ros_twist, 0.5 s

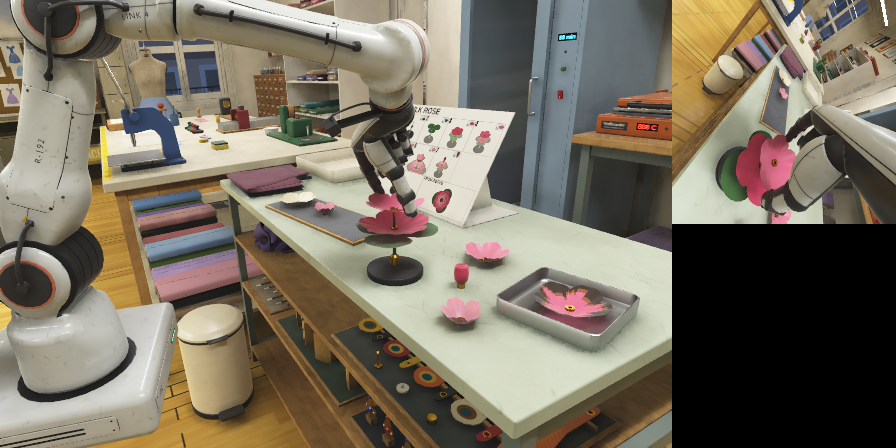R 628 72 159, 33 6 -94, -12 99 2, 70, tips 21 5 177, 21 129 178, 9 64 89, -14 61 79, -31 59 72. Base. Camera 364 -680 398, 19 92 -34, 97 -22 -6

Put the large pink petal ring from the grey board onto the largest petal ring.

twist: {linear: {x: -0.001, y: -0.001, z: -0.024}, angular: {x: 0.00, y: 0.00, z: 0.00}}
gripper: {position: 0.055}
thumb: {thumb_x: 0.000, thumb_y: 0.000, thumb_z: 0.000}
index: {index_x: 0.000, index_y: 0.000, index_z: 0.000}
middle: {middle_x: 0.000, middle_y: 0.000, middle_z: 0.000}
ring: {ring_x: 0.000, ring_y: 0.000, ring_z: 0.000}
little: {little_x: 0.000, little_y: 0.000, little_z: 0.000}
cmd_vel: {linear: {x: 0.000, y: 0.000}, angular: {z: 0.000}}
